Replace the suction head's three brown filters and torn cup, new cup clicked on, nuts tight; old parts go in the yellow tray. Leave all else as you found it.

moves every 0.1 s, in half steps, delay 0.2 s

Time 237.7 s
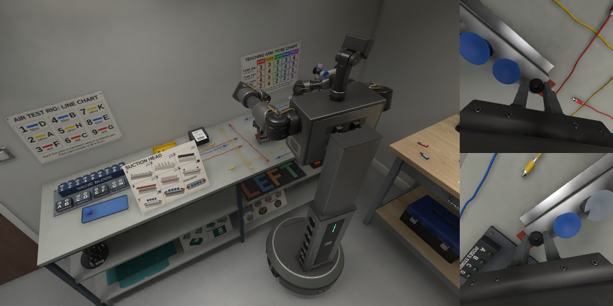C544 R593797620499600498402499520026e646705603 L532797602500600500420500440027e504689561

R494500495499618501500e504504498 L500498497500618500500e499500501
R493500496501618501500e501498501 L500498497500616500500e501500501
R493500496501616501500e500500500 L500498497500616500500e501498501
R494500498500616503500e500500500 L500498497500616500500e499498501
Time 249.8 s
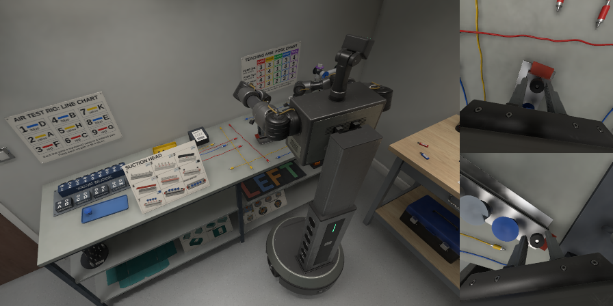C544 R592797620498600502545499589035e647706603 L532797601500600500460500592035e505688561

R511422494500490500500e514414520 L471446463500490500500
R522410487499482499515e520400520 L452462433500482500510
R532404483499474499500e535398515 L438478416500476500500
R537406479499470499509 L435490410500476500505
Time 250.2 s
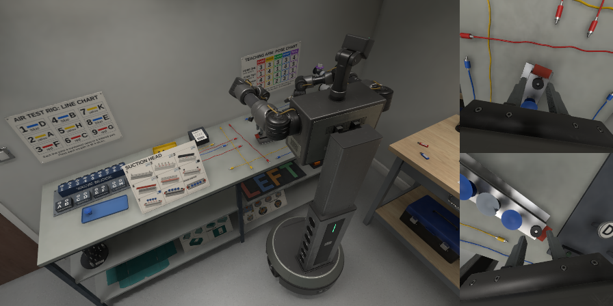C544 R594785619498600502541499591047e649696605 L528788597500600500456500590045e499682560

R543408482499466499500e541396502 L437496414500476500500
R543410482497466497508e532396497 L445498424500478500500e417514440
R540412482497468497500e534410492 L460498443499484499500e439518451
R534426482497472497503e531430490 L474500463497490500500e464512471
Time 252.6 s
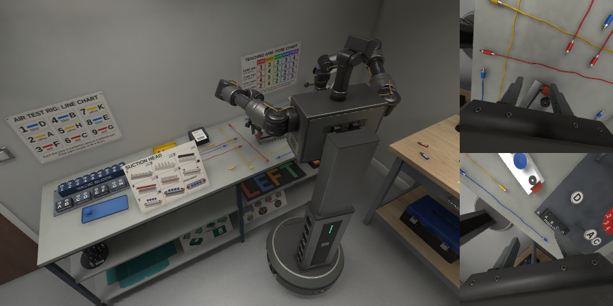C544 R626751611500600500515500599070e678659598 L524785584500600500447500585053e480680556

R503500499 B500500434
B500500429
B500500424
B500500421
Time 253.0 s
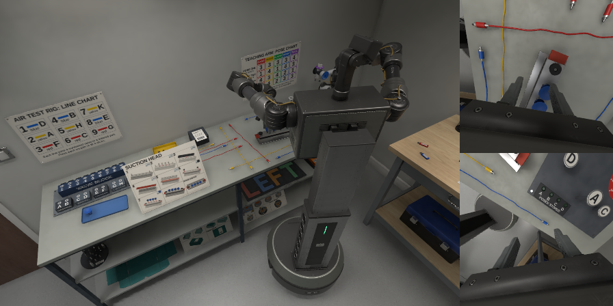C544 R650752605500600500533500594070e698659584 L545785597500600500463500593053e496680576

R501498498 L503500499 B500500418
B500500416
B500500414
R500500498 B500500413
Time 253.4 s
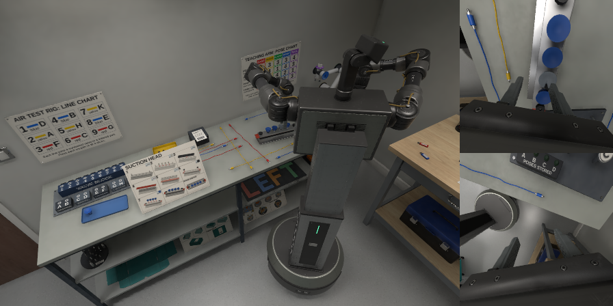C544 R678751591500600500554500584070e720659560 L575785607500600500485500599053e522680598

R500500498 B500500412
B500500411
B500500413
B500500414
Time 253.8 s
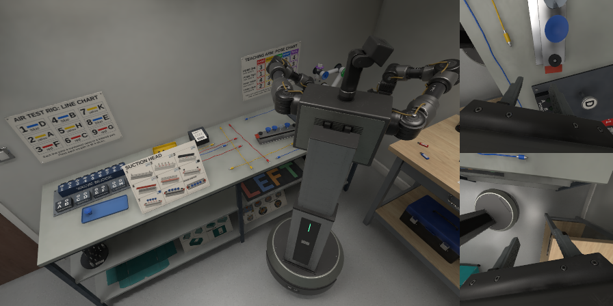C544 R705751569500600500573500568070e738659528 L609785611500600500510500599053e555680615

B500500418
B500500420
B500500426
B500500430
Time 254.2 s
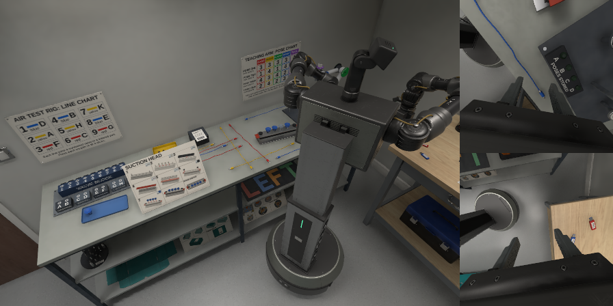C544 R724752542500600500587500548070e746659494 L641785606500600500534500594053e591680623

L498500501 B500500435
B500500439
B500500446
L498498501 B500500452
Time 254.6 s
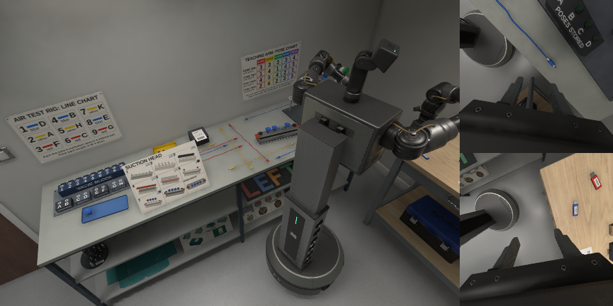C544 R735751516500600500595500530070e747659464 L667785596500600500552500585053e621680623

B500500459
R498498504 B500500466
L498500501 B500500474
B500500481
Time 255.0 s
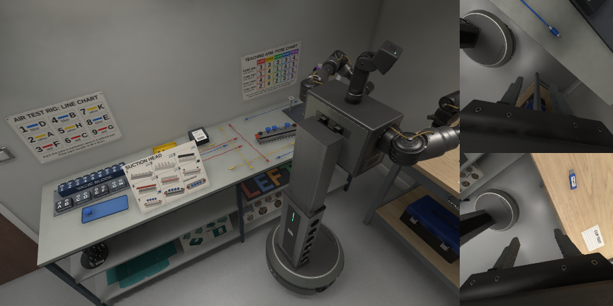C544 R739751498500600500599500517070e744659444 L682785586500600500563500577053e642680619

L497502503 B500500488
R500500503 B499500495
B493500499
B484500500
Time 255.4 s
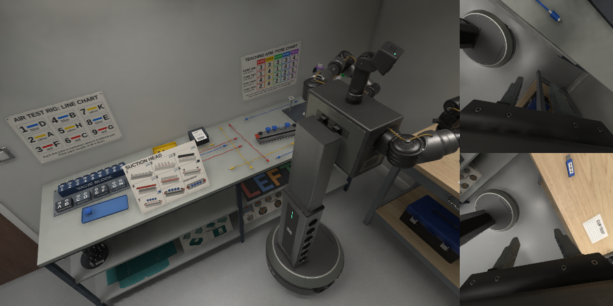C544 R740751492500600500599500512070e741659436 L687785583500600500567500574053e650680617

B473500499
B463500498
B454500497
B446500496
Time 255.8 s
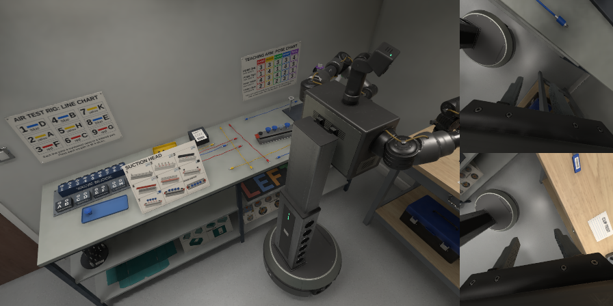C544 R734752489500600500599500512070e736659433 L681786579500600500567500574053e645680614

R496498498 B440500496
B435500495
B431500495
B428500494
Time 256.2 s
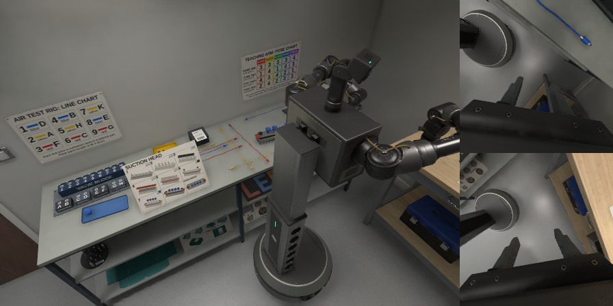C544 R713752477500600500599500511070e716659422 L661786568500600500568500573053e627680604

B428500495
B429501494
B433501495
B437500496
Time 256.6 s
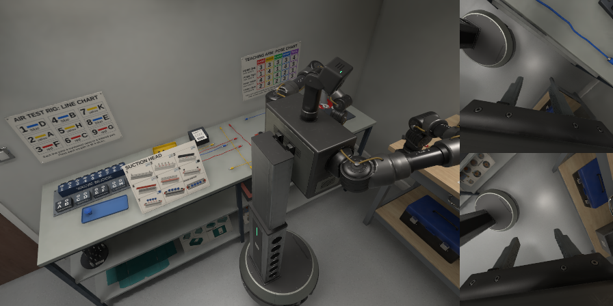C544 R686751462500600500600500509070e689659408 L635785554500600500569500572053e603680591

L501500501 B444500499
B452500497
B461500497
B469500498
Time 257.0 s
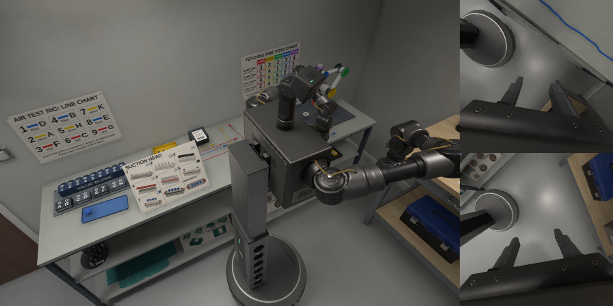C544 R662751450500600500600500508070e664659395 L613785543500600500570500572053e580680579

B480500498
B490500499
hold
hold
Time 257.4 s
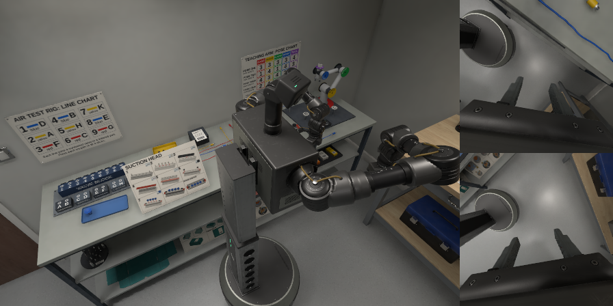C544 R652751445500600500600500507070e652659389 L603785537500600500570499571053e569680574

hold
hold
hold
hold
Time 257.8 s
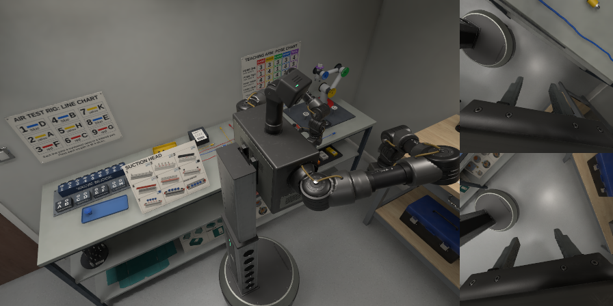C544 R653752445500600500600500507070e651659389 L604786538500600500570500571053e569680573

hold
hold
hold
hold
